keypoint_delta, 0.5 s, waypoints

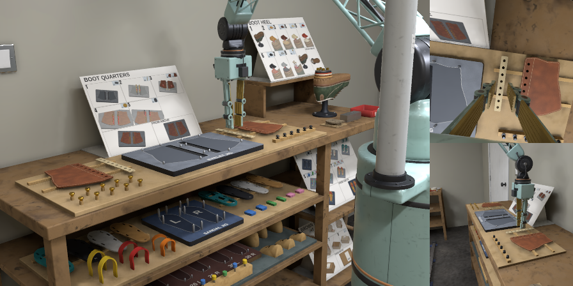R 63 408 1840, 0 100 0, 72 0 70, 36. Camera 477, -1 26 97, 100 2 0

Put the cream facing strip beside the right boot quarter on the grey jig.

R500526499500500500500500500
